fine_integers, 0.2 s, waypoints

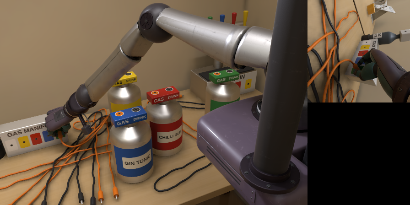R 650 445 836, 55 -1 -83, 2 100 0, 2, tips 17 35 124, 17 59 125, 6 45 62, -10 43 55, -22 42 51. Base. Camera -317 445 1464, 81 -32 -50, -39 -92 -5
65017,44475,83628,272,25584,-60,223,1739,3467,12444,1667,5883,12508,623,4496,6215,-982,4276,5541,-2180,4188,5062,0,0,0

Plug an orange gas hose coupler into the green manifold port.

65615,44285,83816,306,25503,-107,0,1893,6531,11053,2134,2996,11114,618,4506,6220,-997,4322,5626,-2144,4193,5078,53,-15,-1
